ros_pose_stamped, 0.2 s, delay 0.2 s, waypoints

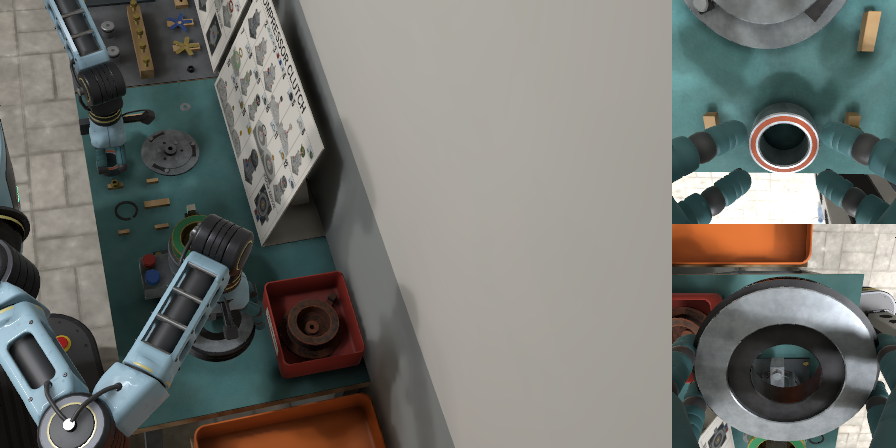R 370 -315 242, 0 0 -100, -100 9 0, 112, tips 19 -63 131, 19 67 130, -19 67 130, -19 -64 131. L 310 196 26, 0 0 -100, -9 -100 0, 42, tips 19 29 113, 19 -30 114, -19 -30 114, -19 29 114. Base. Camera 135 -960 1553, 30 48 -82, 93 -35 13
right_pose: {position: {x: 0.3696, y: -0.3153, z: 0.2422}, orientation: {x: 0.676, y: -0.737, z: -0.001, w: 0.000}}
right_gripper: {position: 0.1117}
right_thumb: {thumb_x: 0.0189, thumb_y: -0.0632, thumb_z: 0.1308}
right_index: {index_x: 0.0186, index_y: 0.0668, index_z: 0.1297}
right_middle: {middle_x: -0.0186, middle_y: 0.0666, middle_z: 0.1299}
right_ring: {ring_x: -0.0186, ring_y: -0.0637, ring_z: 0.1310}
left_pose: {position: {x: 0.3100, y: 0.1959, z: 0.0260}, orientation: {x: -0.999, y: 0.044, z: 0.001, w: 0.001}}
left_gripper: {position: 0.0424}
left_thumb: {thumb_x: 0.0186, thumb_y: 0.0291, thumb_z: 0.1132}
left_index: {index_x: 0.0186, index_y: -0.0296, index_z: 0.1136}
left_middle: {middle_x: -0.0186, middle_y: -0.0295, middle_z: 0.1136}
left_ring: {ring_x: -0.0186, ring_y: 0.0295, ring_z: 0.1135}
base: {forward: 0.0000, left: 0.0000, turn_left: 0.000}

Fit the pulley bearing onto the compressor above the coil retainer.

right_pose: {position: {x: 0.3693, y: -0.3154, z: 0.2460}, orientation: {x: 0.676, y: -0.737, z: -0.001, w: 0.000}}
right_gripper: {position: 0.0990}
right_thumb: {thumb_x: 0.0181, thumb_y: -0.0238, thumb_z: 0.1342}
right_index: {index_x: 0.0196, index_y: 0.0107, index_z: 0.1307}
right_middle: {middle_x: -0.0176, middle_y: 0.0056, middle_z: 0.1299}
right_ring: {ring_x: -0.0176, ring_y: -0.0117, ring_z: 0.1320}
left_pose: {position: {x: 0.3081, y: 0.1966, z: 0.0240}, orientation: {x: -0.999, y: 0.042, z: 0.003, w: 0.001}}
left_gripper: {position: 0.0385}
left_thumb: {thumb_x: 0.0186, thumb_y: 0.0261, thumb_z: 0.1102}
left_index: {index_x: 0.0186, index_y: -0.0266, index_z: 0.1106}
left_middle: {middle_x: -0.0186, middle_y: -0.0265, middle_z: 0.1106}
left_ring: {ring_x: -0.0186, ring_y: 0.0265, ring_z: 0.1105}
base: {forward: 0.0008, left: -0.0007, turn_left: 0.001}
